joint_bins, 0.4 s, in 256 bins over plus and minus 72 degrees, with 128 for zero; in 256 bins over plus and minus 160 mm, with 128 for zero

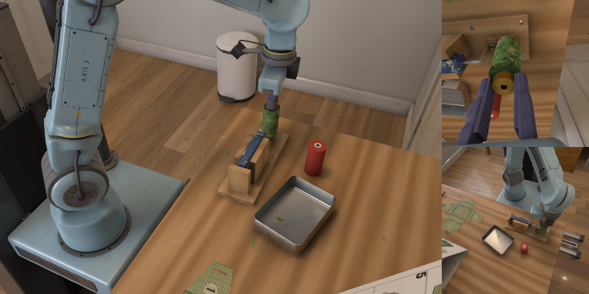R joints -50 14 -7 103 -19 76 15, 372 307 942, -1 -1 -100, -11 99 -1, 23. Torso joints 346. Camera 559 -365 1419, -31 67 -67, 91 42 -1

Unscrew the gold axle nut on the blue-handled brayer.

138 126 141 131 125 127 53 0 128
